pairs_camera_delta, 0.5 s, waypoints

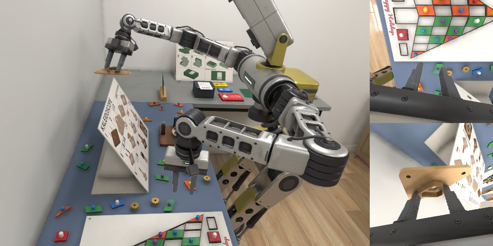R -310 -239 1145, -30 95 -6, 92 27 -30, 48. L -3 182 742, -9 87 49, -99 -13 5, 35. Base. Camera 675, 9 -87 -49

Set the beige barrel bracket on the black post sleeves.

R: position x=+136 y=+23 z=-30 rotation rx=+4.5 ry=-41.9 rz=-24.3 grip=-5 | L: position x=+0 y=+0 z=+0 | base forward=+0 left=+0 turn_left=+0.0
